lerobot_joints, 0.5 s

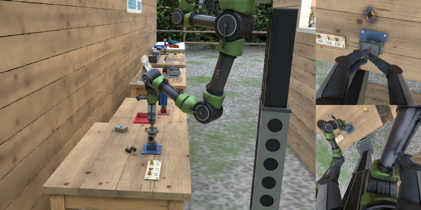R joints 32 88 137 -45 114 45, 248 -235 1581, 4 2 -100, -26 -97 -3, 126, tips 0 -75 146, 12 74 147, -12 74 147. L joints -26 9 105 24 -92 134, 473 -8 1018, -3 13 -99, 22 -97 -14, 0, tips 0 9 145, 12 -7 146, -12 -9 147. Torso joints 768. Base. Camera 50 1556 1544, 23 -94 -27, -97 -25 1
{"right_j1.pos": 31.9, "right_j2.pos": 87.7, "right_j3.pos": 137.1, "right_j4.pos": -44.9, "right_j5.pos": 114.1, "right_j6.pos": 45.4, "right_grip.pos": 100, "right_thumb_x.pos": 0.0, "right_thumb_y.pos": -74.9, "right_thumb_z.pos": 145.6, "right_index_x.pos": 11.5, "right_index_y.pos": 73.7, "right_index_z.pos": 146.7, "right_middle_x.pos": -11.5, "right_middle_y.pos": 73.7, "right_middle_z.pos": 146.7, "left_j1.pos": -26.4, "left_j2.pos": 9.2, "left_j3.pos": 104.7, "left_j4.pos": 24.3, "left_j5.pos": -91.9, "left_j6.pos": 134.4, "left_grip.pos": 0, "left_thumb_x.pos": 0.0, "left_thumb_y.pos": 8.6, "left_thumb_z.pos": 145.4, "left_index_x.pos": 11.5, "left_index_y.pos": -6.7, "left_index_z.pos": 145.9, "left_middle_x.pos": -11.5, "left_middle_y.pos": -9.1, "left_middle_z.pos": 146.5, "t1.pos": 767.9, "forward.pos": 0.0, "left.pos": 0.0, "turn_left.pos": 0.0}

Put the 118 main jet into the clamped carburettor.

{"right_j1.pos": 32.0, "right_j2.pos": 87.7, "right_j3.pos": 137.1, "right_j4.pos": -44.8, "right_j5.pos": 114.0, "right_j6.pos": 45.4, "right_grip.pos": 100, "right_thumb_x.pos": 0.0, "right_thumb_y.pos": -74.8, "right_thumb_z.pos": 145.6, "right_index_x.pos": 11.5, "right_index_y.pos": 73.6, "right_index_z.pos": 146.8, "right_middle_x.pos": -11.5, "right_middle_y.pos": 73.6, "right_middle_z.pos": 146.8, "left_j1.pos": -26.4, "left_j2.pos": 9.1, "left_j3.pos": 104.9, "left_j4.pos": 24.3, "left_j5.pos": -91.9, "left_j6.pos": 134.5, "left_grip.pos": 0, "left_thumb_x.pos": 0.0, "left_thumb_y.pos": 3.5, "left_thumb_z.pos": 143.3, "left_index_x.pos": 11.5, "left_index_y.pos": -3.4, "left_index_z.pos": 144.8, "left_middle_x.pos": -11.5, "left_middle_y.pos": -3.9, "left_middle_z.pos": 144.4, "t1.pos": 767.9, "forward.pos": -0.1, "left.pos": 0.0, "turn_left.pos": 0.0}
